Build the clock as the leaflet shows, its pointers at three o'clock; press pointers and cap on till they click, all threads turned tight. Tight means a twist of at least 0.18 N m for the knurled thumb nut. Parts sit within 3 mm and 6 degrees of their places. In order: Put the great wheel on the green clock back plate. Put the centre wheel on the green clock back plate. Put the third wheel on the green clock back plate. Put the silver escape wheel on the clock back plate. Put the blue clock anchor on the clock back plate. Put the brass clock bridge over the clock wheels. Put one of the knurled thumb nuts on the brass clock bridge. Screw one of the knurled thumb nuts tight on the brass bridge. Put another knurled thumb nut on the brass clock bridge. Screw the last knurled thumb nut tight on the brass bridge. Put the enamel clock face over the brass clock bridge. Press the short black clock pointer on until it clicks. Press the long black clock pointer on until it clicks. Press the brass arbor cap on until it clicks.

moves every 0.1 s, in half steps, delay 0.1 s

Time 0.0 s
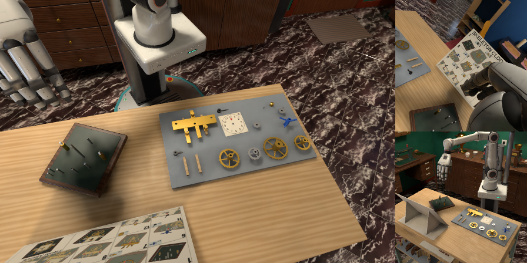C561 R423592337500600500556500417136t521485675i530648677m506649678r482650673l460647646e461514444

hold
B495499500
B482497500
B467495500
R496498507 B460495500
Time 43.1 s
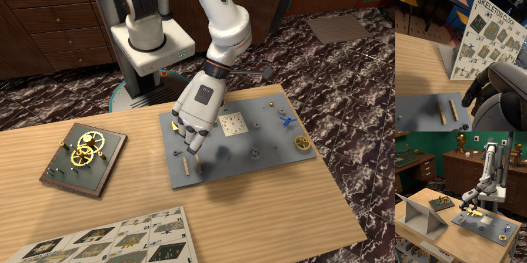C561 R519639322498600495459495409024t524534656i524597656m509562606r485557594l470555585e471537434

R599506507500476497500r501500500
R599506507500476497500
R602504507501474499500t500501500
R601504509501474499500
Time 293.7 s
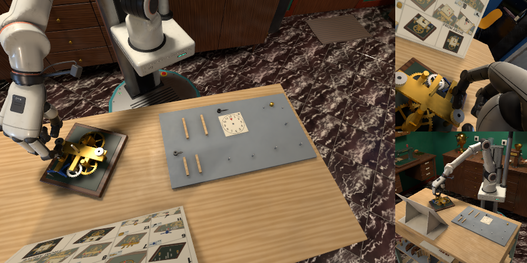C561 R405648320501600498476499403000t508551654i540581657m509563608r486557597l470556586e442534438

Rt505503500i497496499
Rt504500500i497497499
Rt505499499i496498498
Rt506499499i494499498
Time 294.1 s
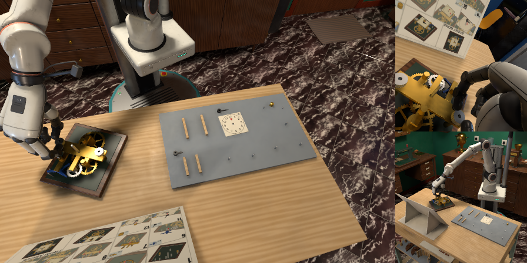C561 R406648320500600499476499403000t511551654i537581657m509563608r486557597l470556586e442534438

Rt508498499i494499498
Rt509499499i493499498
Rt510500499i494498498
Rt509502499i495497499
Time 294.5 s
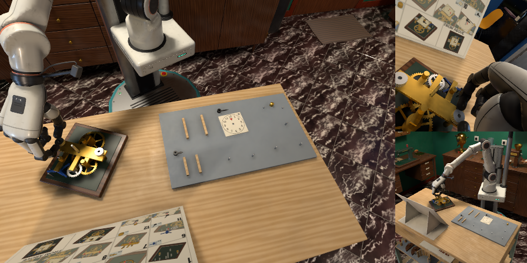C561 R405648320500600499476499403006t518547654i529584657m509563608r486557597l470556586e442534438

Rt507503499i497497499
Rt504497500i498502500
Rt502494500i499505500
Ri500505500
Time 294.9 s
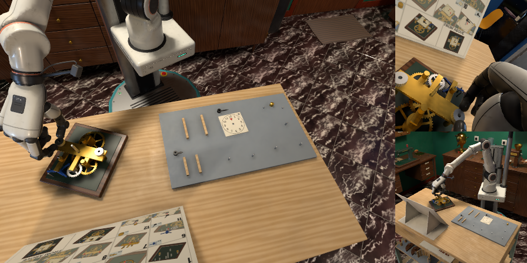C561 R406648320501600499476499403011t524543654i525587657m509563608r486557597l470556586e442534438

Rt495497500i505503500
Rt488501500i511499500
Rt484505500i514495500
Rt487507500i510494500
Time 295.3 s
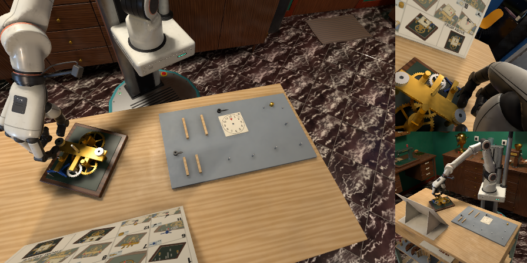C561 R406648320500600499476499403012t512542654i537588657m509563608r486557597l470556586e443534438

Rt495507500i504494500
Rt502507500i500494500
Rt506507499i497494499
Rt506505500
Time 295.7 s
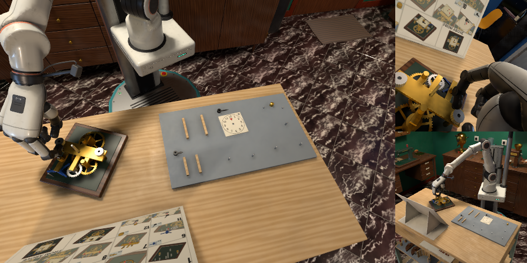C561 R405648320501600498476499403000t509552654i540580657m509563608r486557597l470556586e442534438

Rt504502500i496496499
Rt504500500i496498499
Rt505499499i495498498
Rt507498499i494499497
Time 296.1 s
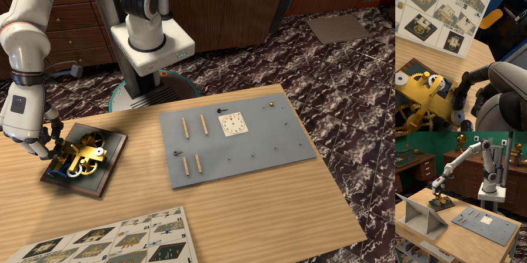C561 R406648320500600499476499403000t511551654i536582657m509563608r486557597l470556586e442534438

Rt509498499i494499498
Rt510499499i494498498
Rt509501499i494497498
Rt508502499i496497499
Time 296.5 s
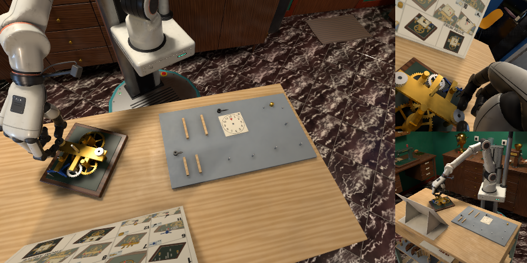C561 R405648320500600499476499403007t521546654i527585657m509563608r486557597l470556586e442534438

Rt504498500i497502500
Rt502495500i499504500
Rt501494501i500506500
Rt497496500i503504500
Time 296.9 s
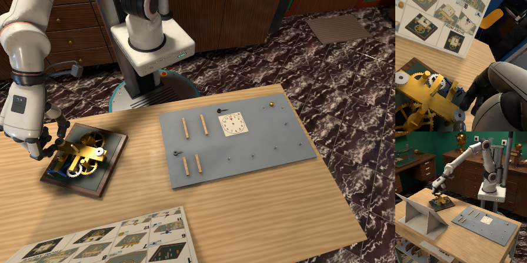C561 R406648320501600499476499403015t523541655i526590657m509563608r486557597l470556586e443534438

Rt491500500i509500500
Rt486504500i513495500
Rt486507500i512493500
Rt492507500i506494500
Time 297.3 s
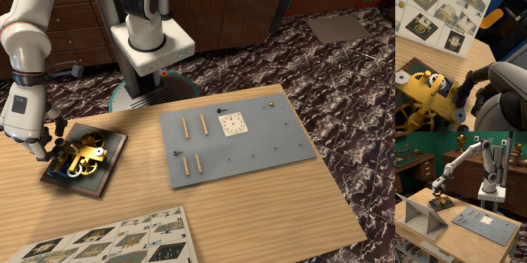C561 R405648320500600499476499403009t509544654i539585657m509563608r486557597l470556586e442534438

Rt499507500i501495500
Rt505507499i498494499
Rt505506499i496494498
Rt505503500i497496499
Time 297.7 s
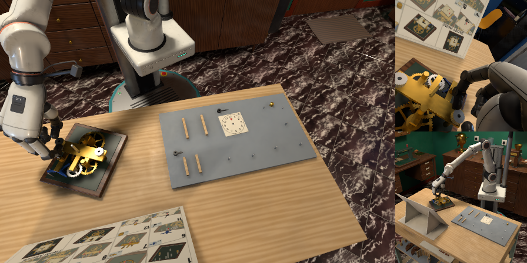C561 R406648320501600499476499403000t510553654i539580657m509563608r486557597l470556586e442534438

Rt504500500i497497499
Rt505499500i496498499
Rt506498499i494499498
Rt508498500i493499498
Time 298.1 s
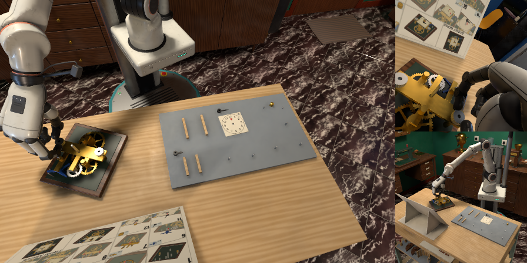C561 R405648320500600499476499403001t512551654i536582657m509563608r486557597l470556586e442534438

Rt509499499i493498498
Rt510500499i494498498
Rt509502499i496497498
Ri498497499
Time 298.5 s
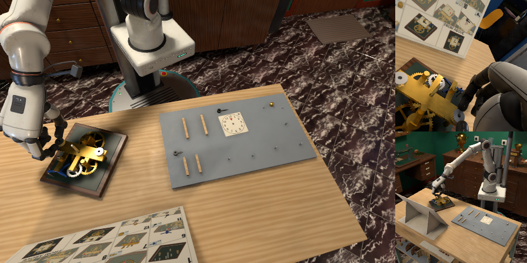C561 R405648320500600499476499403007t521546654i527585657m509563608r486557597l470556586e442534438

Rt503496500i498503500
Rt502494500i499506500
Rt500494501i501505500
Rt493497500i506502500
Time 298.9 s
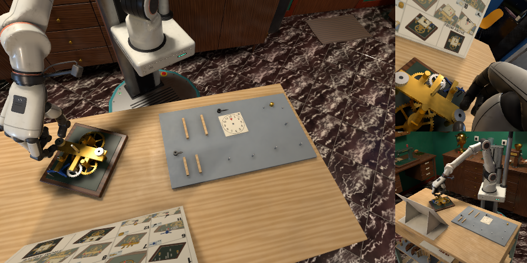C561 R406648320500600499476499403015t523540655i526590657m509563608r486557597l470556586e443534438

Rt487502500i512497500
Rt485507500i514494500
Rt490508500i509493500
Rt497507500i503494500
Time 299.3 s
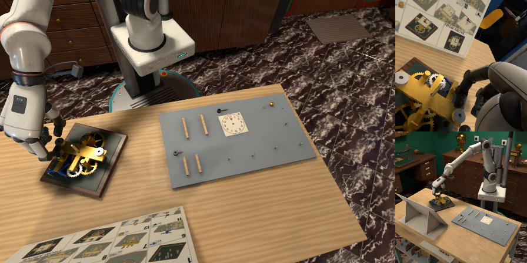C561 R405648320501600499476499403004t507547655i541582657m509563608r486557597l470556586e442534438

Rt503506499i499495499
Rt505507499i497494499
Rt504504500i496496499
Rt503501500
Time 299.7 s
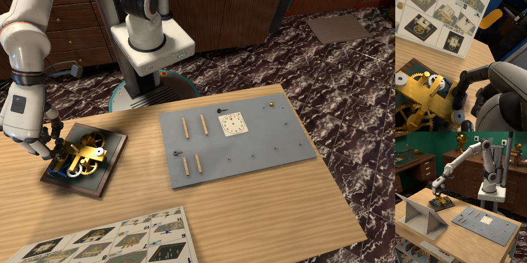C561 R406648320501600499476499403000t510553654i539580657m509563608r486557597l470556586e443534438

Rt505500500i496498499
Rt506499499i495499498
Rt508499499i494499498
Rt509499499i494499498
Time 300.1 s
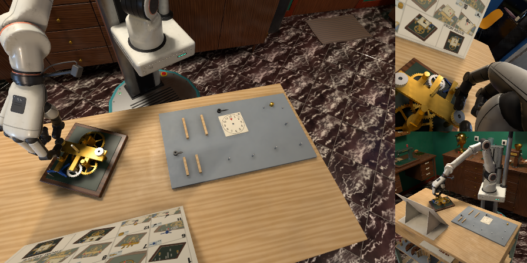C561 R406648320500600499476499403003t514549654i534583657m509563608r486557597l470556586e443534438

R503502503t509500499i494498498
Rt508501499i494498499
Rt507502499
Rt504497500i497502500
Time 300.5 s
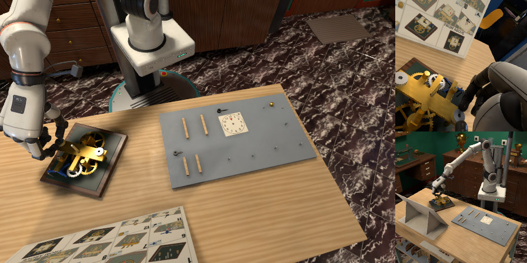C561 R406648320500600499476499403007t522546654i526584657m509563608r486557597l470556586e442534438

Rt502495500i499505500
Rt501494500i500506500
Rt496497500i504504500
Rt490501500i510500500
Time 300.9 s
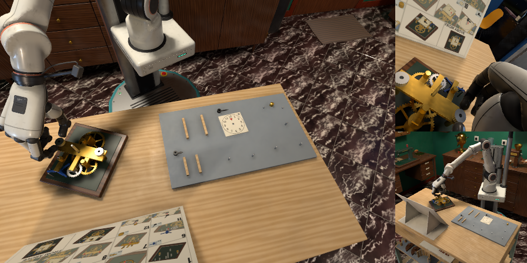C561 R406648320500600499476499403016t521540654i528591657m509563608r486557597l470556586e443534438

Rt485505500i514495500
Rt486507500i511493500
Rt494507500i505493500
Rt501507500i501495500
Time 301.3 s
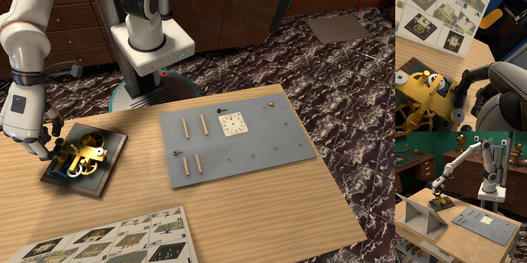C561 R405648320501600499476499403003t506548654i541581657m509563608r486557597l470556586e442534438

Rt505507499i497495499
Rt505505500i496495499
Rt504502500i497497499
Rt504500500i497498499
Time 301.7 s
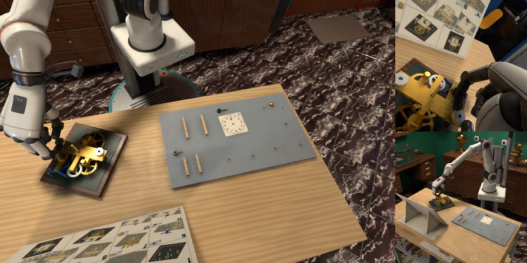C561 R406648320500600499476499403000t510552654i538580657m509563608r486557597l470556586e443534438

Rt506499499i496499498
Rt507499499i494499498
Rt508499499i493499498
Rt509500499i494498498
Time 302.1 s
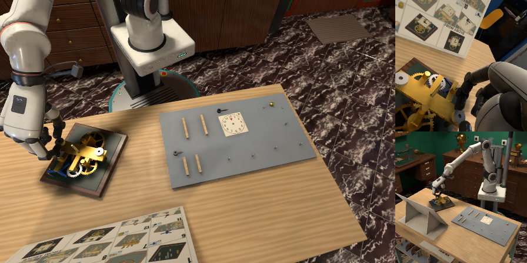C561 R406648320500600499476499403004t515548654i532583657m509563608r486557597l470556586e443534438

Rt509501499i494498499
Rt508502499i495497499
Rt505498500i497502500
Rt503496500i499504500
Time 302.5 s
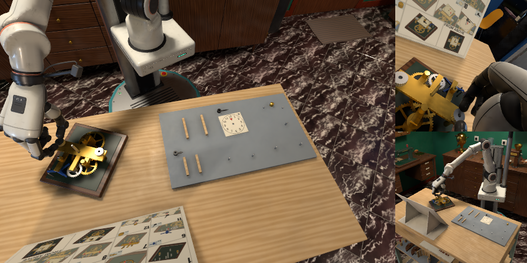C561 R406648320500600499476499403009t523544654i525586657m509563608r486557597l470556586e442534438

Rt502494500i500506500
Rt498496500i502504500
Rt492499500i508501500
Rt486504500i512497500
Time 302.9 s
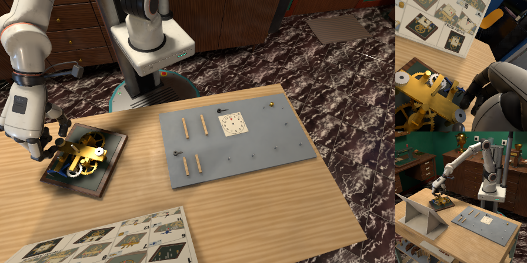C561 R406648320500600499476499403016t521540654i529590657m509563608r486557597l470556586e443534438

Rt485507500i513494500
Rt491507500i508493500
Rt498506500i502494500
Rt503507500i498495500
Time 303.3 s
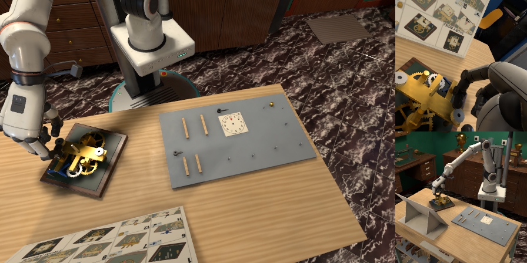C561 R406648320501600499476499403002t507549654i540581656m509563608r486557597l470556586e442534438

Rt505507499i496495499
Rt505504500
Rt504501500i497497499
Rt505499500i496498499
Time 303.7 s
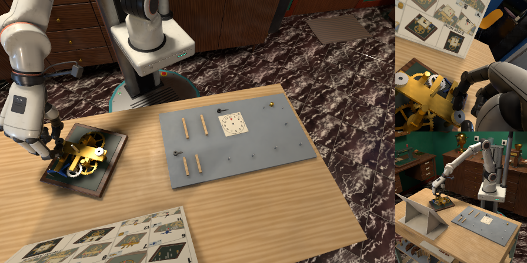C561 R406648320500600499476499403000t510552655i538580657m509563608r486557597l470556586e443534438

Rt507499499i495499499
Rt508499499i494499498
Rt510500498i494499498
Rt510501498i494499498
